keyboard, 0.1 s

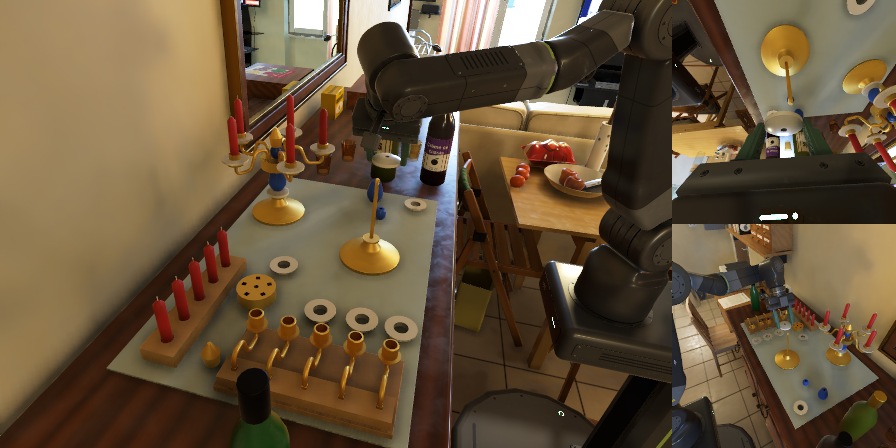R 110 316 730, 14 87 48, -96 0 28, 53. Base. Camera 563, 2 54 84, 100 -4 0

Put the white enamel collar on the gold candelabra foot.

> a5 f6 s8 q1 x3
